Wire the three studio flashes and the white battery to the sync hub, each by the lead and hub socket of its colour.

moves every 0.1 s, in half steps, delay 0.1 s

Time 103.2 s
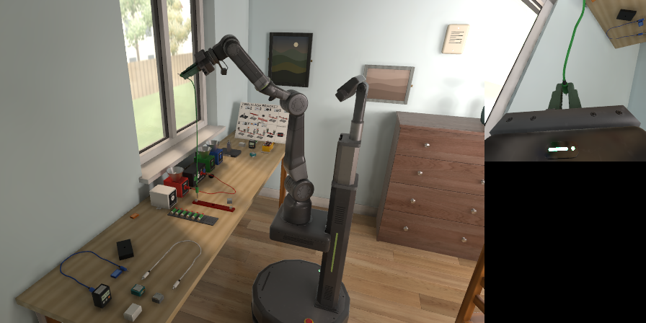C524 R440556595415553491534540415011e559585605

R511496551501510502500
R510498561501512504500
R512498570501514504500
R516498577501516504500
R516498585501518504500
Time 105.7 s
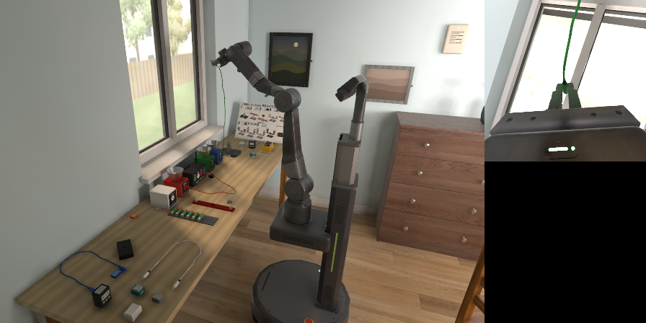C524 R460557715431536563451540423011e555586622

R508548525487506488500
R508558515482504483500
R509568505481502480500
R516572494479502478500
R530578481478502475500
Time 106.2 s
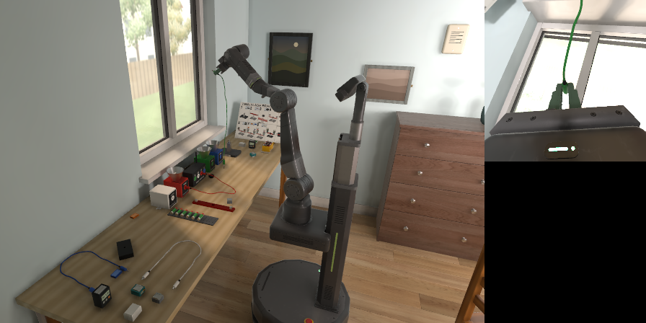C524 R463572720440554559453536419011e551587627

R542584474476500475500
R555588467474500474500
R560592465473500472500
R561596461473500472500
R558598456474500474500
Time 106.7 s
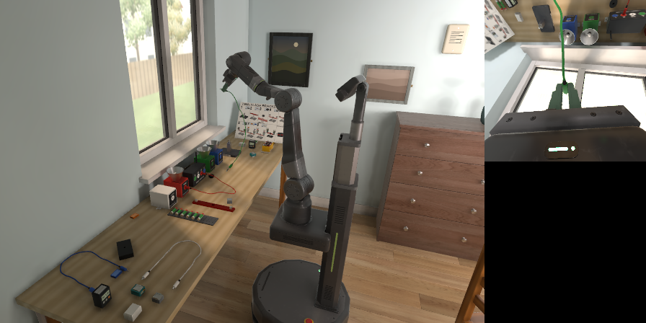C524 R475596713457579544460527412011e556586624

R553596450479500478500
R548596447482500483500
R541596443487500488500
R536594439490500493500
R530592436493500496500
